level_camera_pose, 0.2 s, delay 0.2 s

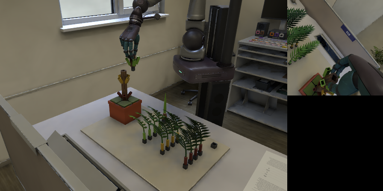R -55 302 1036, 0 100 7, -46 6 -89, 22, tips 15 28 124, 24 65 125, 6 65 125, -10 43 56, -22 42 51. Base. Camera 673, 0 45 89, 100 1 0
R486576509500600507454506411022t500500500i500500500m500500500r500500500l500500500 B500500500

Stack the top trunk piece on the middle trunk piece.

R474574515500600502434502425007t501517495i499492498m500491497l501499501
